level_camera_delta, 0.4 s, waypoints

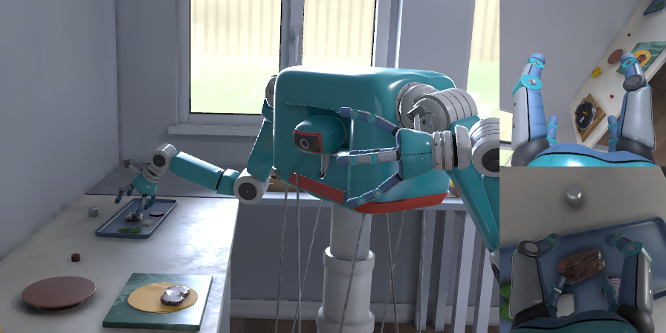R -374 514 1811, -53 80 29, 79 34 51, 86, tips 0 -50 124, 48 0 124, 0 50 123, -50 0 123. L 164 173 902, -95 15 28, 30 11 95, 126, tips 0 73 123, 73 0 123, 0 -73 123, -73 0 123. Base. Camera 569, 0 21 98, 100 -2 0

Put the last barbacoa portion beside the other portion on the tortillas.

R501500496507470481504t500498500i503500500m500502500r497500500 L500500500 B500500500
